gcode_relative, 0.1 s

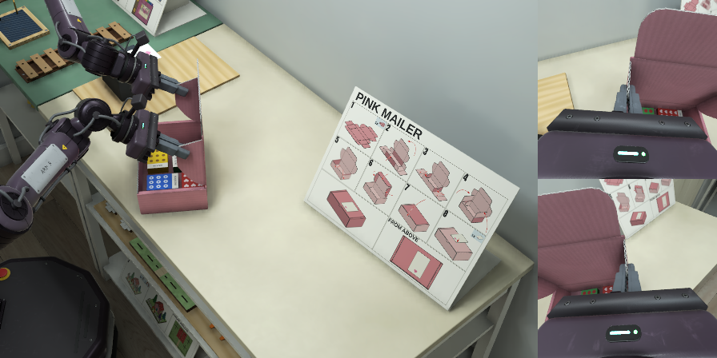R 542 -59 980, 84 -3 -54, -4 -100 0, 3. L 538 152 980, 84 6 -54, 7 -100 0, 3. Base. Camera 649 -1207 2090, 5 69 -73, 100 -7 0

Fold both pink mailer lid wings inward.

T1 G91 G1 X-7.3 Y0.3 Z-4.1 A0.4 B-1.9 C-0.2 S3.6
T2 G91 G1 X-7.6 Y-0.3 Z-4.5 A-0.2 B-1.9 C0.6 S3.6
